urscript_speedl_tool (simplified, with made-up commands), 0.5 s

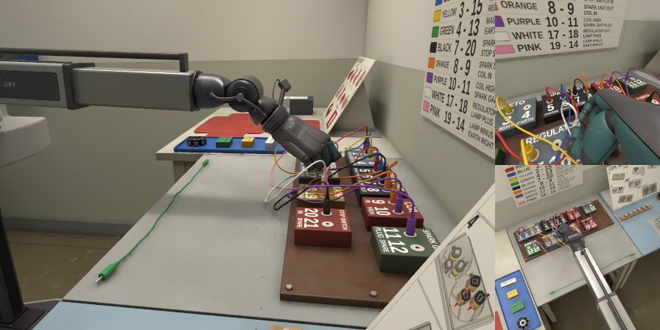R 162 245 777, 43 80 42, 66 4 -75, 0, tips 18 36 104, 19 59 104, 7 33 78, -8 30 70, -17 31 62. Base. Camera 314, -1 30 95, 100 2 0

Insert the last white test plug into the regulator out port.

speedl(in_tool([-0.008, 0.000, 0.009, 0.00, 0.00, 0.00]), a=5)
rq_move(255)
set_thumb([-0.001, 0.002, 0.000])
set_index([0.002, -0.003, -0.002])
set_middle([0.000, -0.001, -0.002])
set_ring([0.000, -0.002, -0.003])
set_little([0.000, 0.000, 0.000])
set_base([0.000, 0.000, 0.000])
